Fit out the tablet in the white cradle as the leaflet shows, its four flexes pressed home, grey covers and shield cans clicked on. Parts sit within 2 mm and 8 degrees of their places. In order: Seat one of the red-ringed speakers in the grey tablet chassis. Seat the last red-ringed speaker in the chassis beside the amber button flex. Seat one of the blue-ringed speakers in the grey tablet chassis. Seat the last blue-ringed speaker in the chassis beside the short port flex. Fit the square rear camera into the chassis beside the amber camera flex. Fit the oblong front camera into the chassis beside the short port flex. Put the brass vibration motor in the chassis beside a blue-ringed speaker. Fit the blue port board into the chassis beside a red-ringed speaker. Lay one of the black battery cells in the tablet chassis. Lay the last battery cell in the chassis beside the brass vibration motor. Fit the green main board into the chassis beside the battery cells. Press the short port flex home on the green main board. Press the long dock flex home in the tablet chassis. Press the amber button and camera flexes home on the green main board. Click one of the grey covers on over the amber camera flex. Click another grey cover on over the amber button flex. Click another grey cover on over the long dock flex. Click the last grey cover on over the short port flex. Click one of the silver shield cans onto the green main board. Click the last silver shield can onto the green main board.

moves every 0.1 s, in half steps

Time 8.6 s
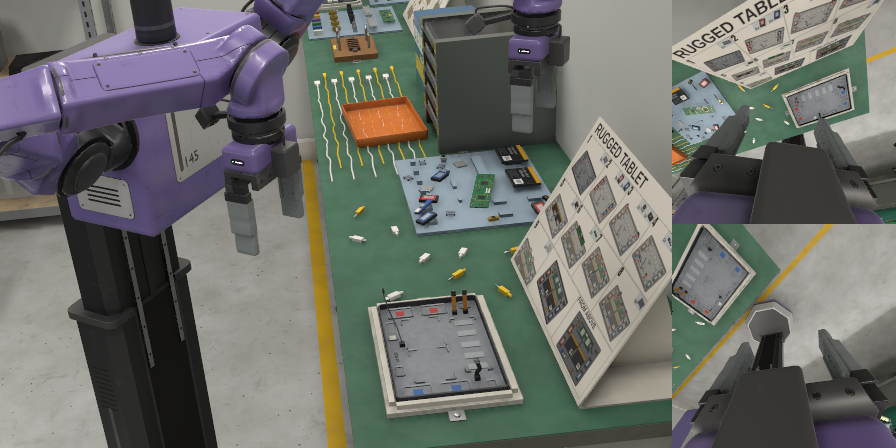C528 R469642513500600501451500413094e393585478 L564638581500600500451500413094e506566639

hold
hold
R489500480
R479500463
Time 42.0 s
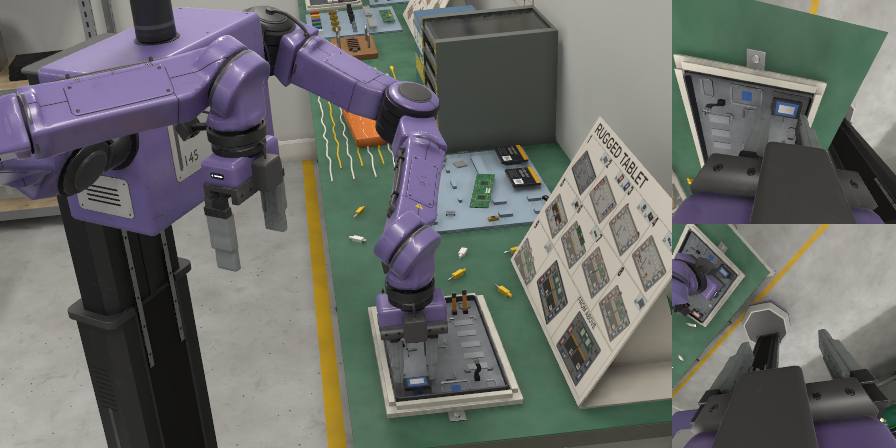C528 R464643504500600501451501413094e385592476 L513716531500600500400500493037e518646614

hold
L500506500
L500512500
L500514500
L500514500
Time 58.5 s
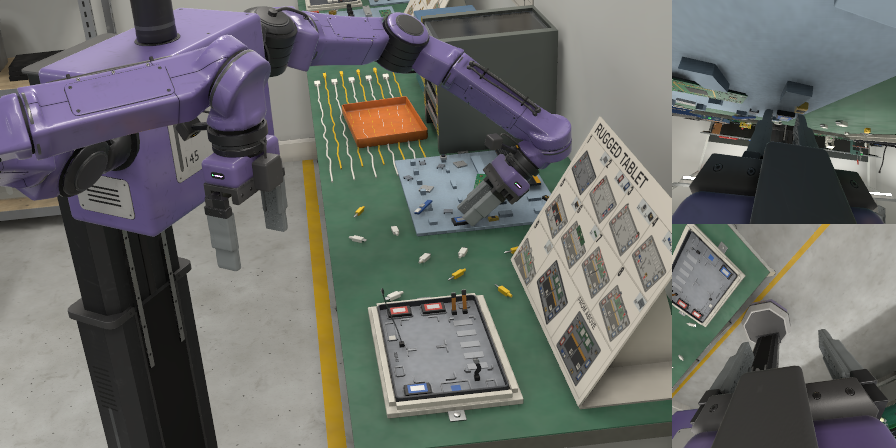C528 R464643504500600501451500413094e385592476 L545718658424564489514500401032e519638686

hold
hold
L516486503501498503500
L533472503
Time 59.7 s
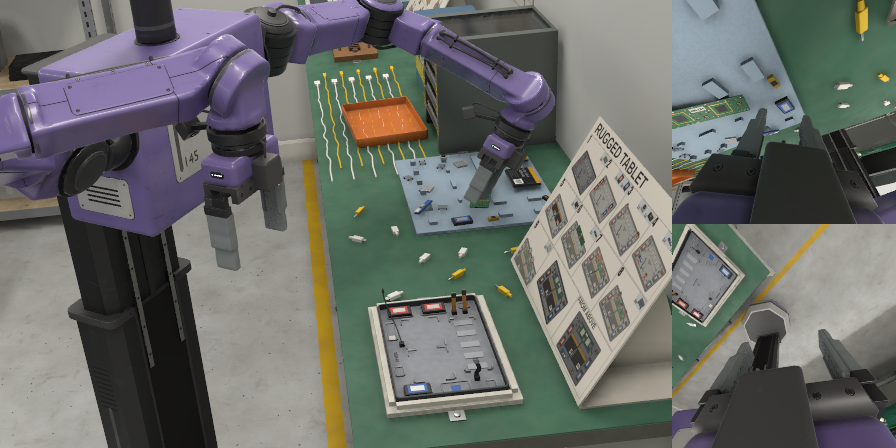C528 R464642504500600501451500413094e385592476 L550709659457590494450471418048e509629701

L474500494470602437500
L473500493477604441500
L474502494486596446500
L476502494491582455500
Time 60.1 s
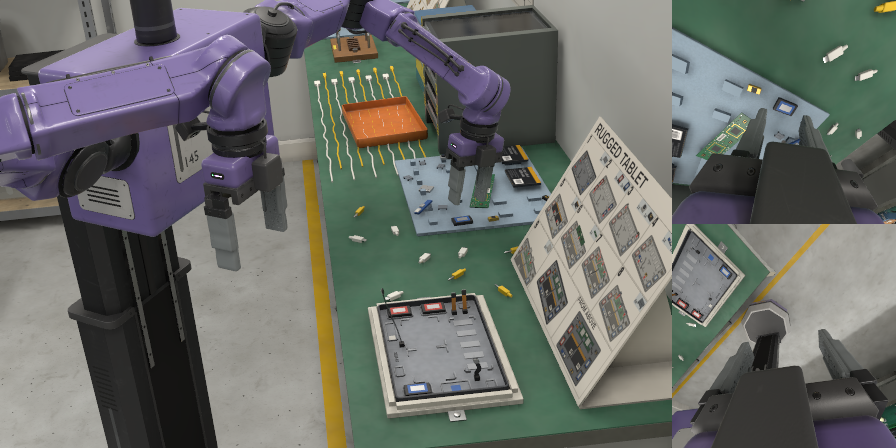C528 R464643504500600501451500413094e385592476 L546709658484599499411485457048e498622710

L484506496496558468500
L490510498499538478500
L494510498501522487500
hold
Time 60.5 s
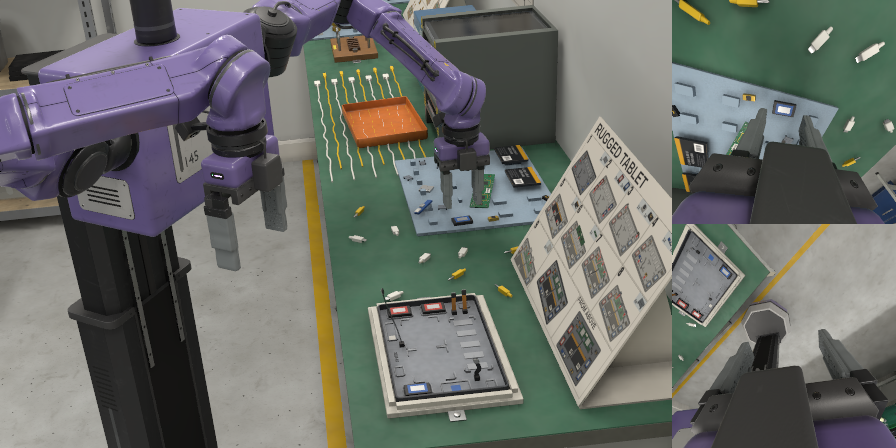C528 R464643504500600501451500413094e385592476 L544711657500600500401500485048e493620713

hold
hold
hold
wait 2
L499516502500500500497
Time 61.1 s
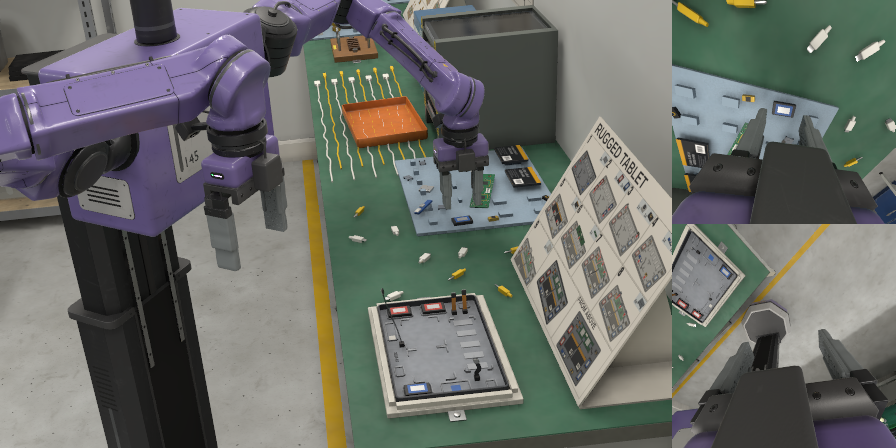C528 R464642504500600501451501413094e385592476 L544711657500600500401500485048e493620713

L499532502500500500497
L499542502
L500542500
L500534500
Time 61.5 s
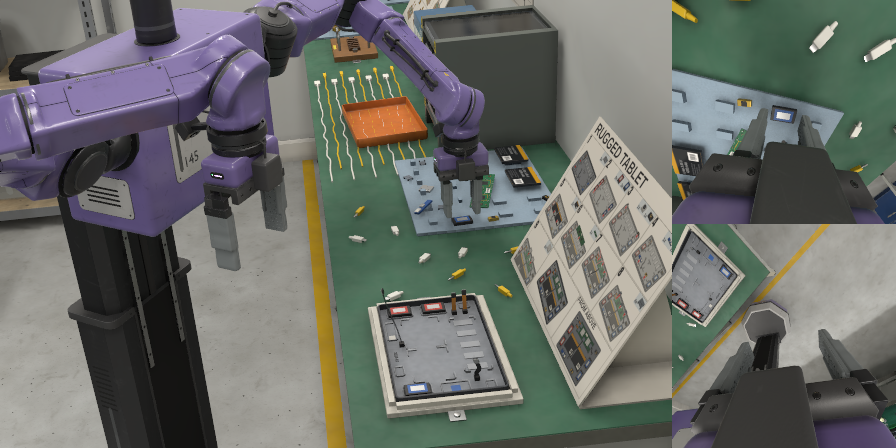C528 R464642504500600501451501413094e385592476 L544716657500600500401500486045e495621712

L500526500
hold
L500508500
hold
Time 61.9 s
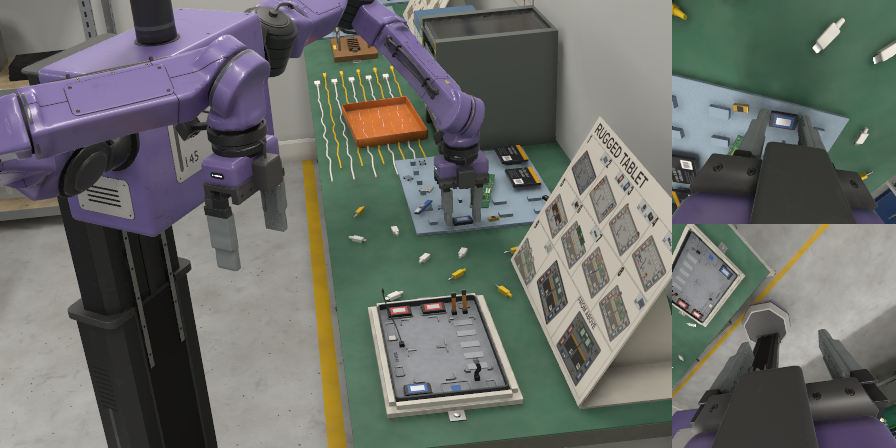C528 R464642504500600501451501413094e385592476 L544720657500600500401500486045e496622711

hold
hold
L499500502500500500488
hold
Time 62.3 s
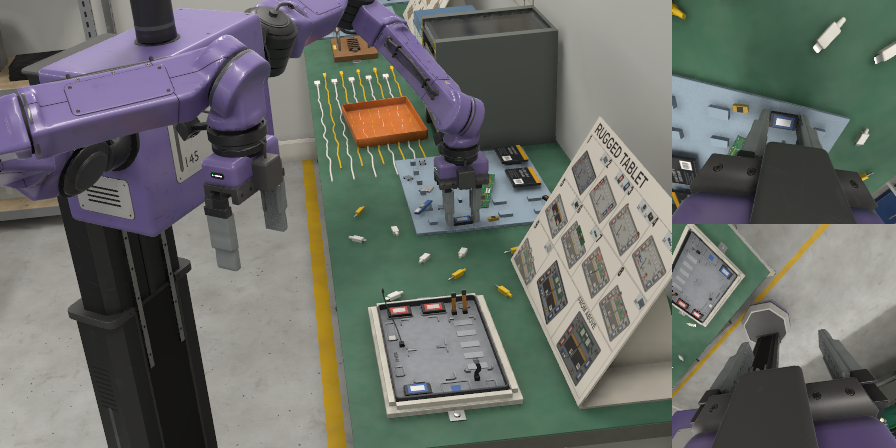C528 R464643504500600501451501413094e385592476 L544720657500600500401500486037e496622711

hold
hold
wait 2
L501478503
L500456500
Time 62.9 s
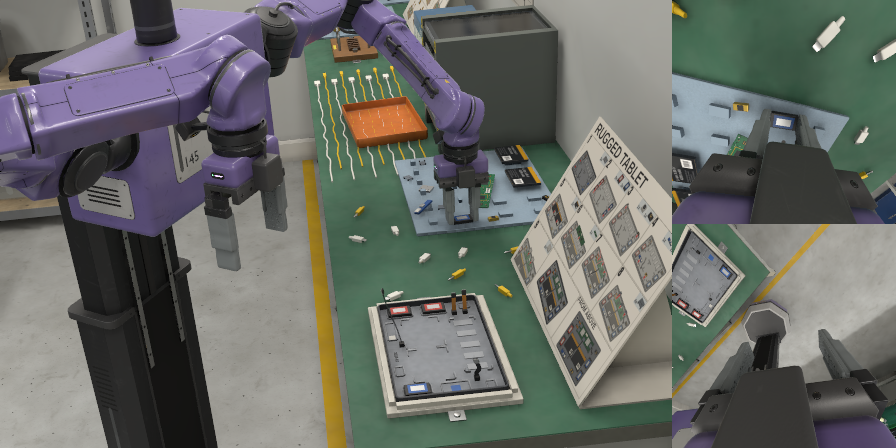C528 R464643504500600501451500413094e385592476 L544718658500600500401500486037e496622712

L498428480e486482507
L492414447
L489422402
L483444365500502500500
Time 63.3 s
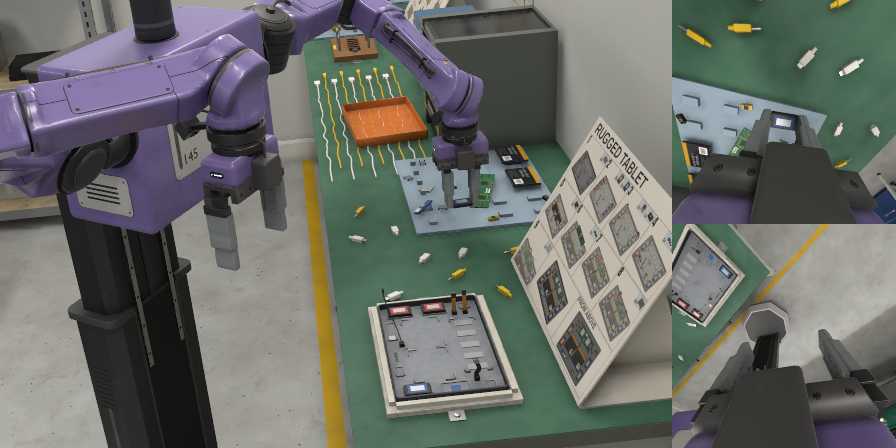C528 R464642504500600500451500413094e385592475 L543706648500600500401500485037e495620712

L480468340499504502500e585546436
L480486331e596560417
L479496328500504500500e598564400
L477500328
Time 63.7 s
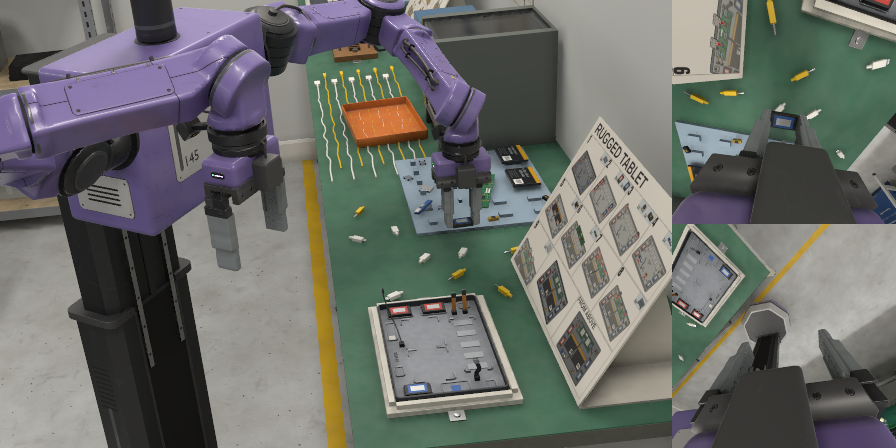C528 R464642504500600501451500413094e385592476 L540703624500600500401500487037e510629700

L477500328
L476498329498504499500e575546362
L478498330e563538355
L478498330498504499500e551532348
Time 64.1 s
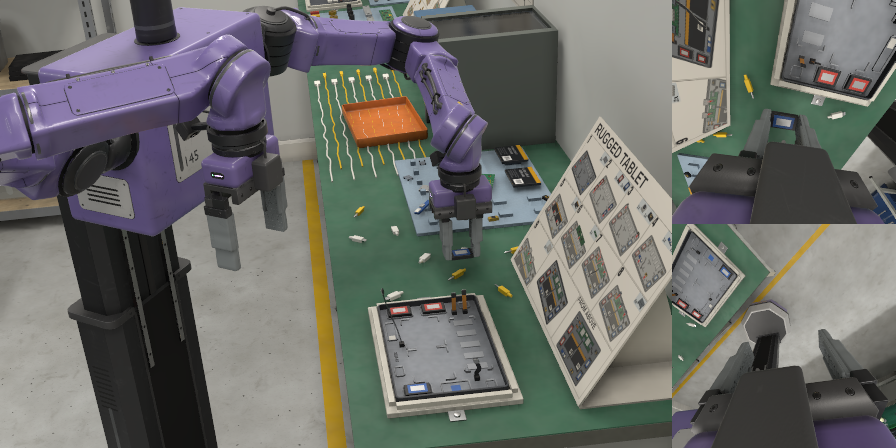C528 R464642504500600500451500413094e385592476 L537703593500600501401500489037e524637678

L479498328e539524341
L477500328498504499500e524520339
L477500328e510514333
L478500330e494510333
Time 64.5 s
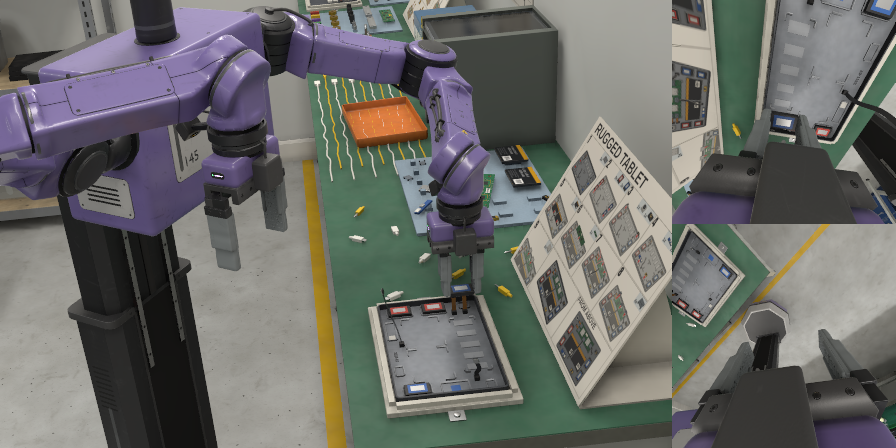C528 R464643504500600500451500413094e385592476 L534703568499600501400499491037e529640651

L479498328498502499500e477506332
L479500328498504499500e460504331
L478506330e441502332
L480514340e423502337
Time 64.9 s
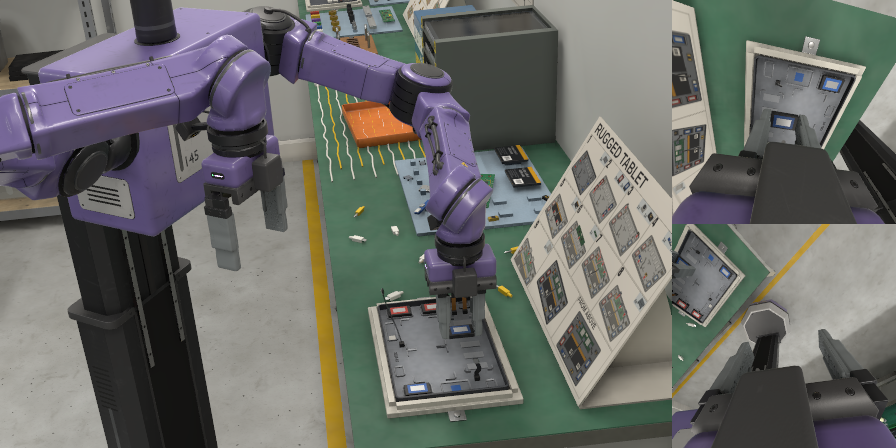C528 R464642504500600500451500413094e385592476 L530704537499600501400499492037e524641623

L485532375497502497500e422508370
L491552418
L497558466
L501552503
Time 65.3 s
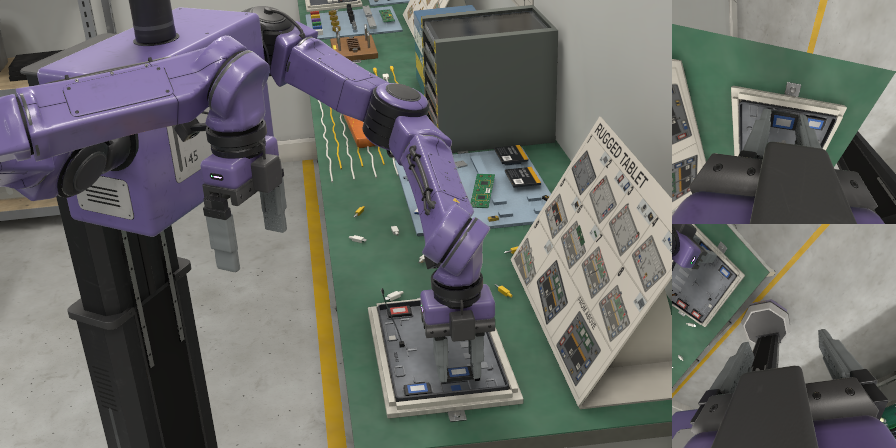C528 R464643504500600501451501413094e385592476 L528711523500600501400500493037e513643604

L505536524
L504524532
L502514527
L499508517
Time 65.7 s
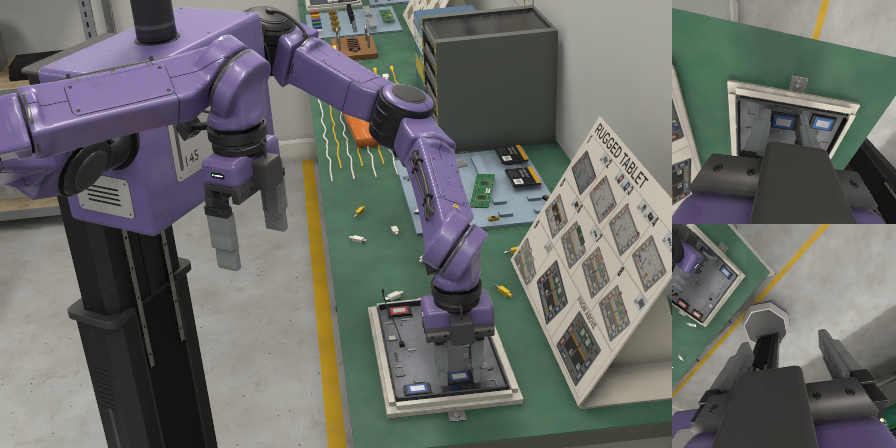C528 R464642504500600501451501413094e385592476 L528715527501600500400501493037e515645609

hold
hold
hold
hold
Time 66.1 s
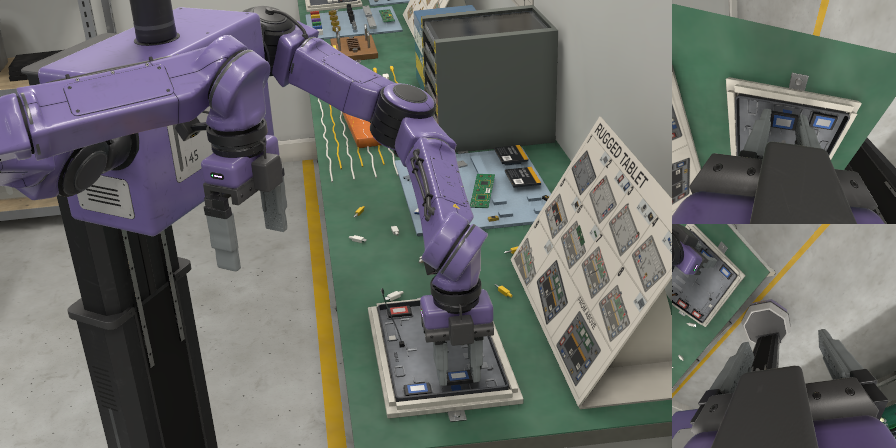C528 R464643504500600501451501413094e385592476 L528716528500600500400500493037e516645610

hold
hold
hold
L496500498
L491502496
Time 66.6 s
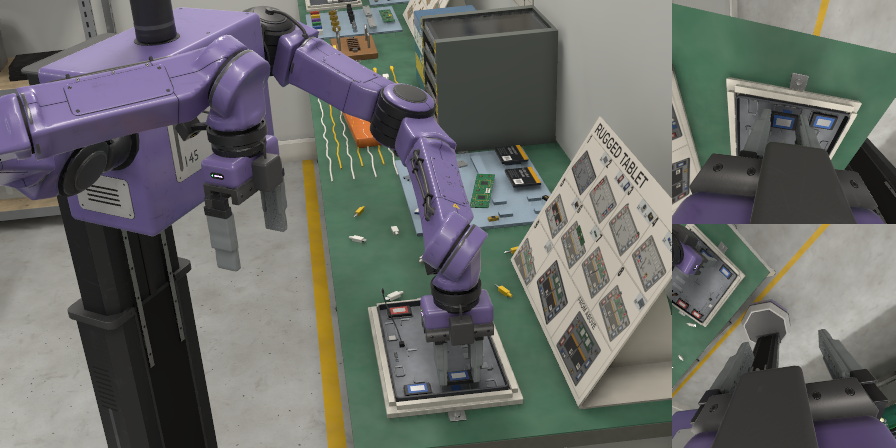C528 R464643504500600501451501413094e385592476 L528716528500600500400500493037e516645610

L491508496
L493514497
L496518498
L497520501
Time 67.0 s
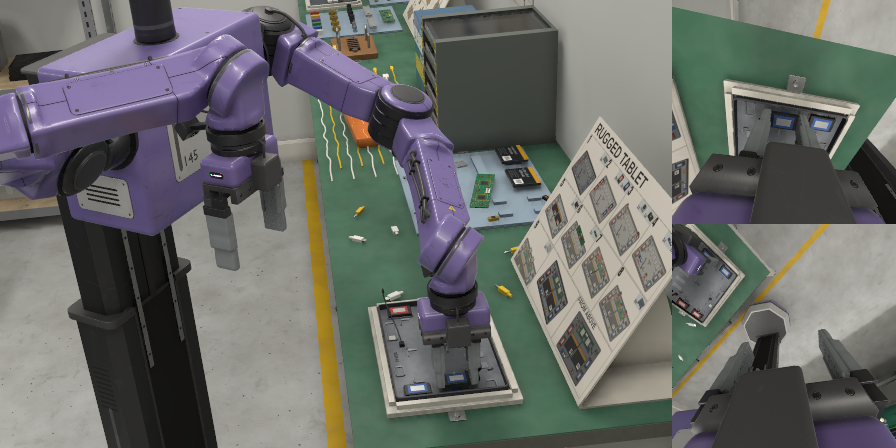C528 R464642504500600500451501413094e385592476 L527716527502600500400502493037e515645609

L497522501
L498524504
Le496516505
hold
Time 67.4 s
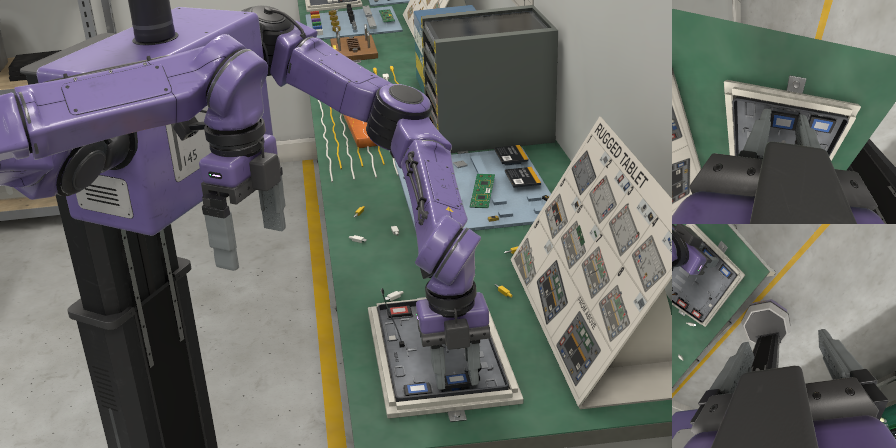C528 R464642504500600500451501413094e385592476 L527716527503600500400503494037e515645608

hold
hold
hold
L497514503
L497506503
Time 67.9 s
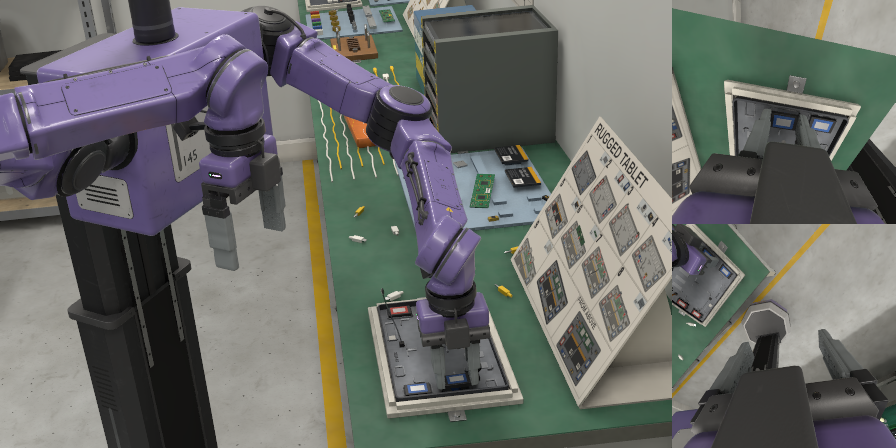C528 R464642504500600500451501413094e385592476 L527716527503600501400503494037e515646608

L497504503
hold
hold
hold
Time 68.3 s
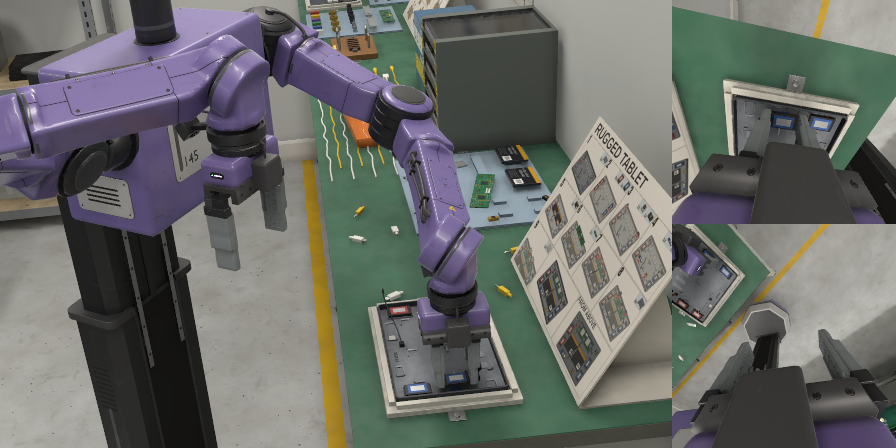C528 R464642504500600501451501413094e385592476 L527716527501600500400501493037e515645609

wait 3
L499508502
L497512501
L497516501
L497520501
L497522501
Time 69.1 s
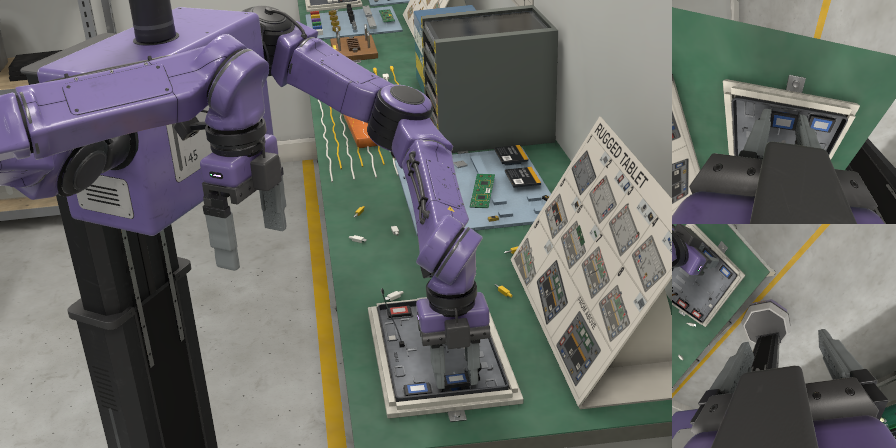C528 R464642504500600500451501413094e385592476 L527716527502600500400502493037e515645608

hold
L497524503
hold
L498522504
hold
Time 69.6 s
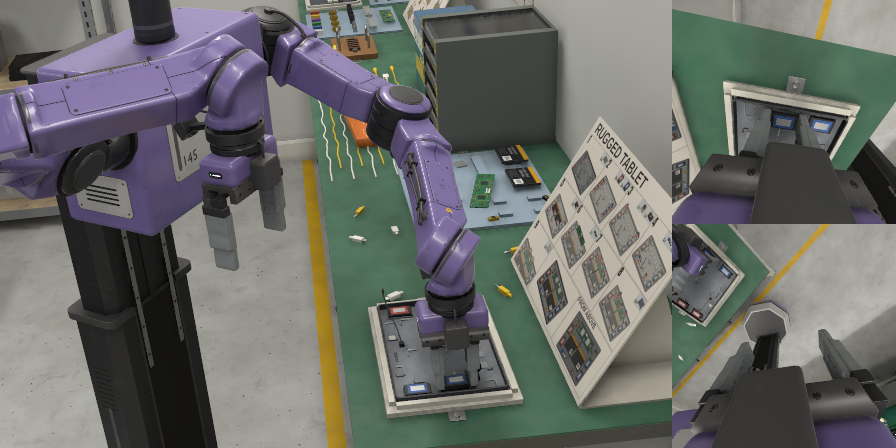C528 R464642504500600500451501413094e385592476 L527716527503600501400503494037e515645608

hold
L498512504
L498506504
L498504504
L498504504
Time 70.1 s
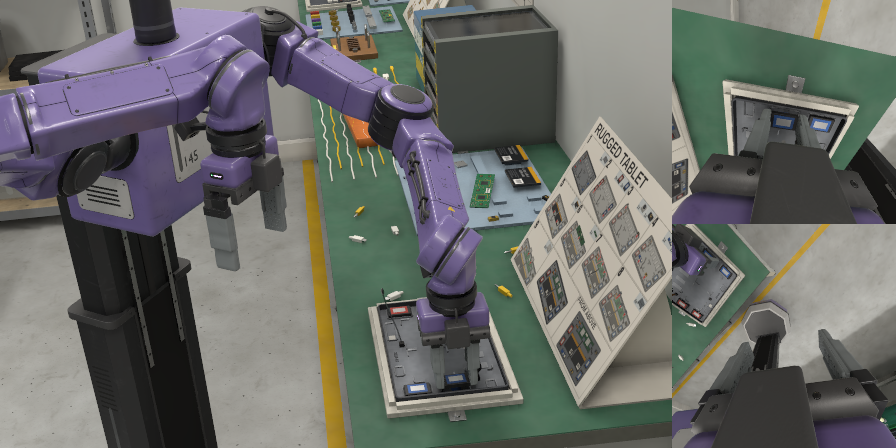C528 R464643504500600501451501413094e385592476 L527716527502600500400502493037e515645608

hold
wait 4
L499508502
L500512500
L500516500e492516499
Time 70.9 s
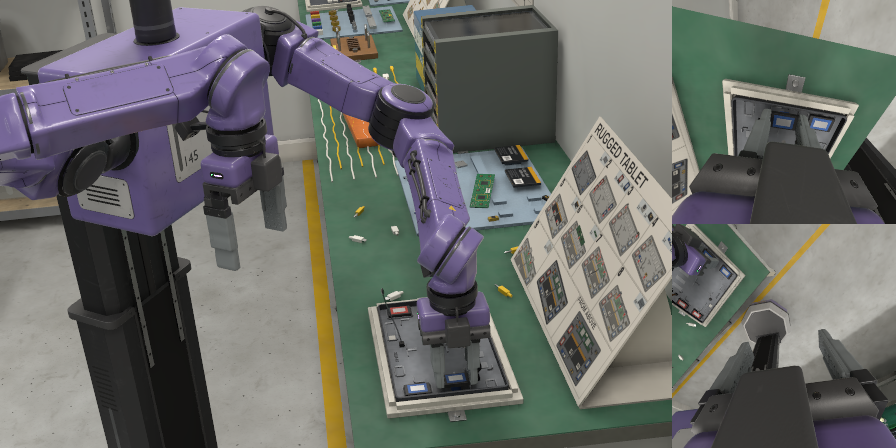C528 R464642504500600500451501413094e385592476 L527716527501600500400501493037e515645609

L500518500e492516499
L499522502
L499524502
hold
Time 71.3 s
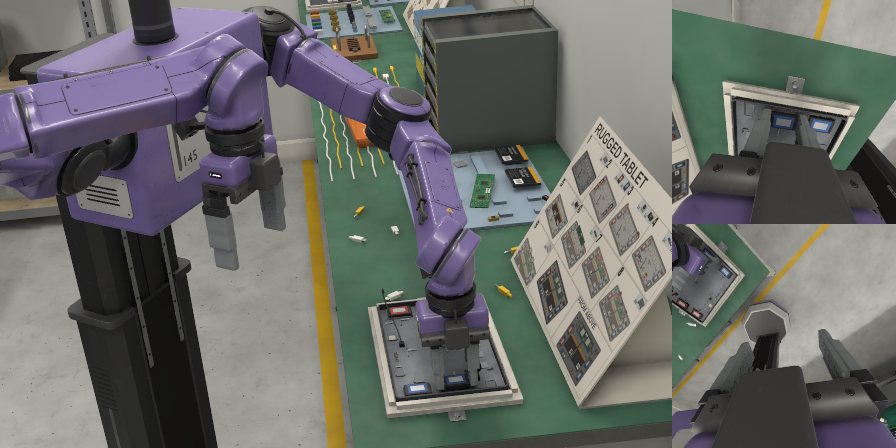C528 R464642504500600500451501413094e385592476 L527716527503600500400503494037e514646608

hold
hold
L500512504
L500506504
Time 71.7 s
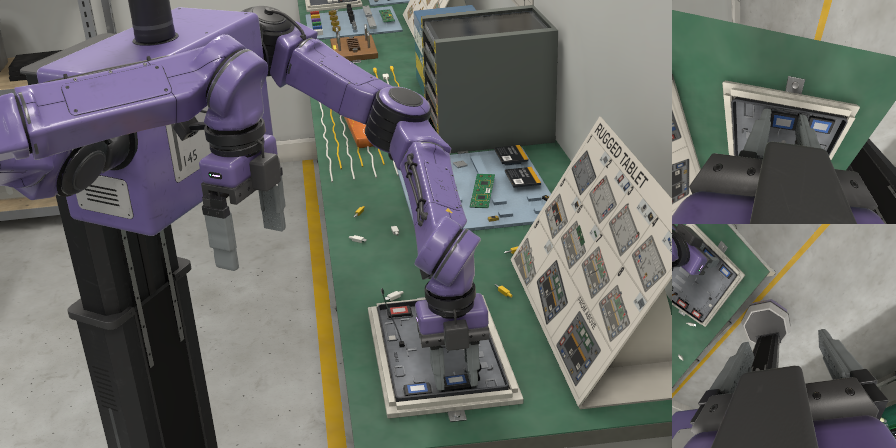C528 R464642504500600500451501413094e385592476 L527716527503600501400503494037e514646608

L500502504
hold
hold
hold
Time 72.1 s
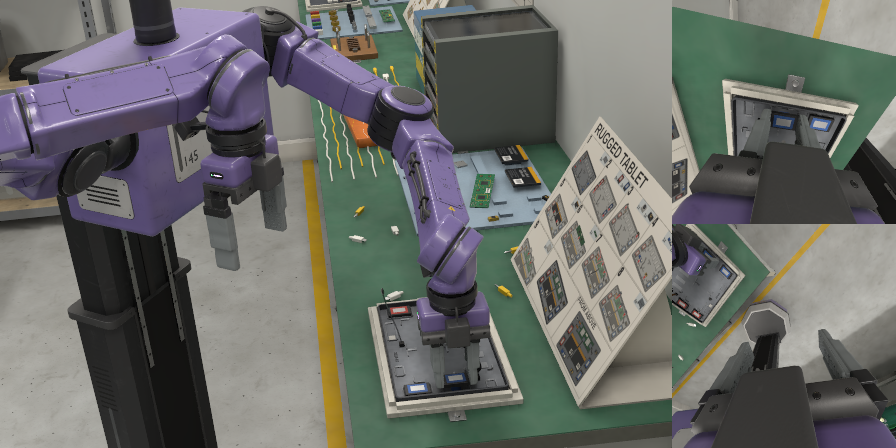C528 R464642504500600500451501413094e385592476 L527716527501600500400501493037e515646609

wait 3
L499508502
L498512504
L498516504
L498520504
L497522501
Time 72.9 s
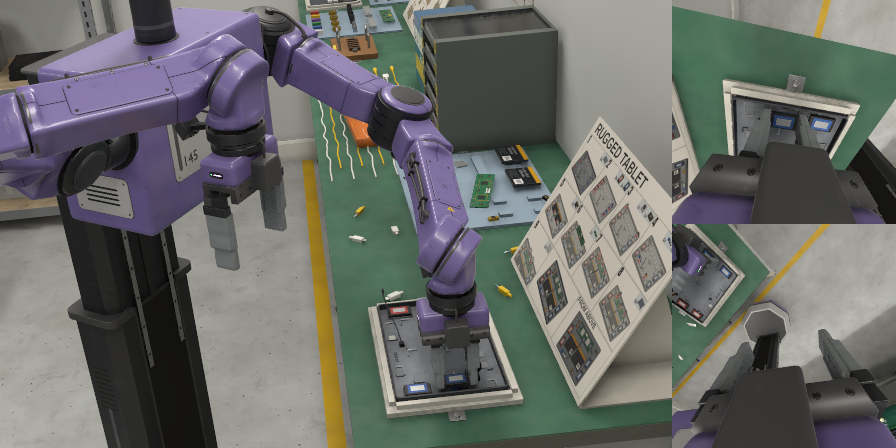C528 R464642504500600500451501413094e385592476 L527716527502600500400502493037e515646609

L497522501
hold
hold
L498522504
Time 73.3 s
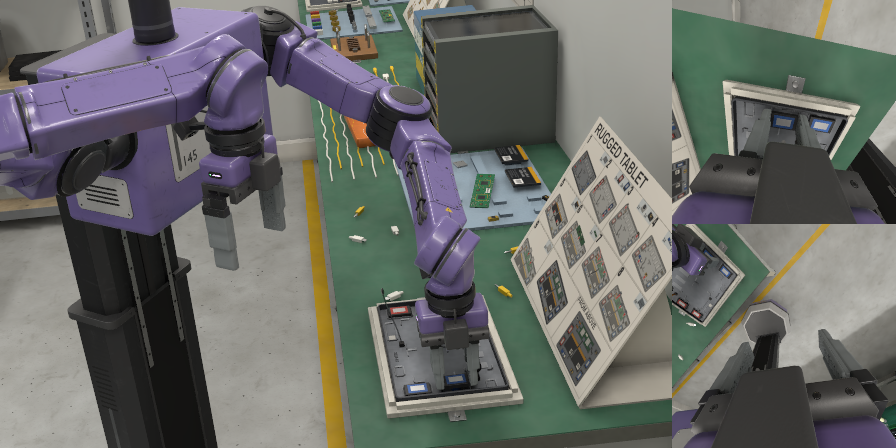C528 R464642504500600500451501413094e385592476 L527716527503600501400503494037e515646608

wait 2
L498514504
L498506504
L498504504
L498504504
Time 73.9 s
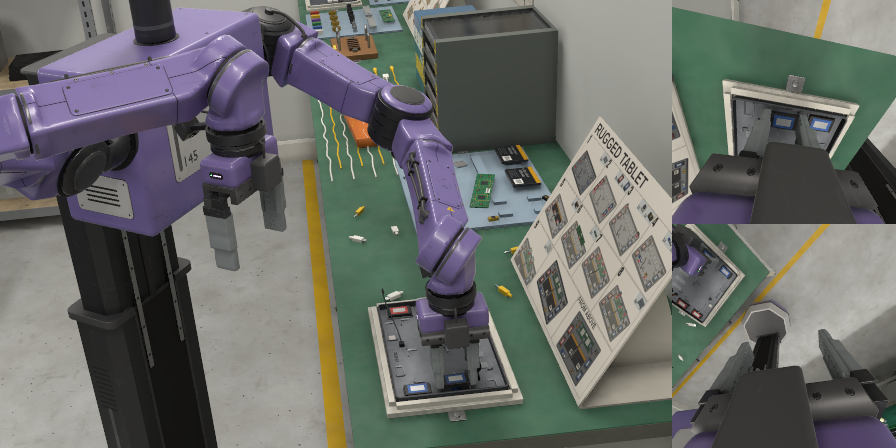C528 R464642504500600501451501413094e385592476 L527716527502600500400502493037e515645609

hold
hold
hold
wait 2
L498508499
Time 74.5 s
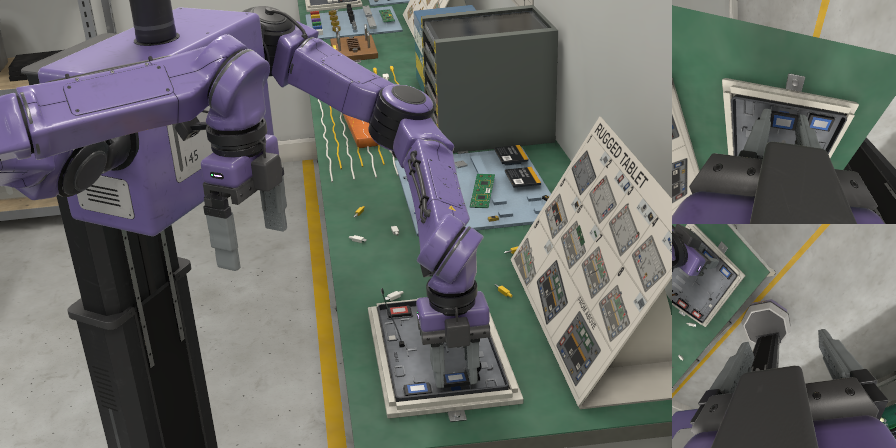C528 R464642504500600500451501413094e385592476 L527716527501600500400501493037e515645609

L498512499
L498516499
L498518499
L497522501
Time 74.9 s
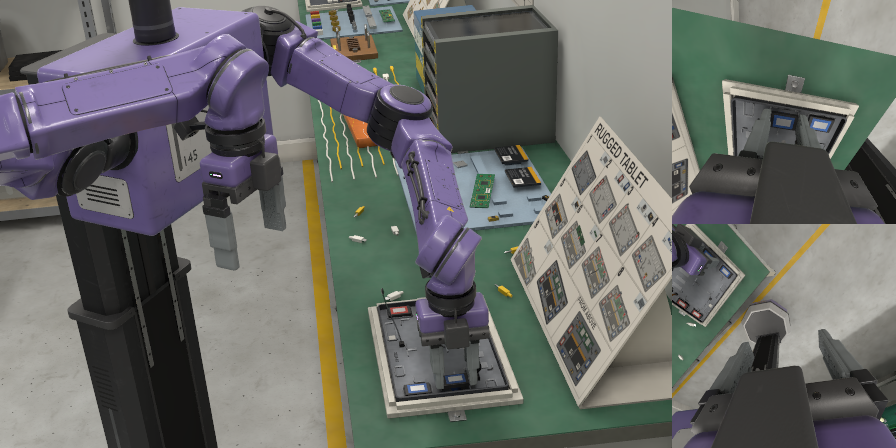C528 R464642504500600500451501413094e385592476 L527716527502600500400502493037e515645608

L499522502
L498522504
L498522504
hold
hold
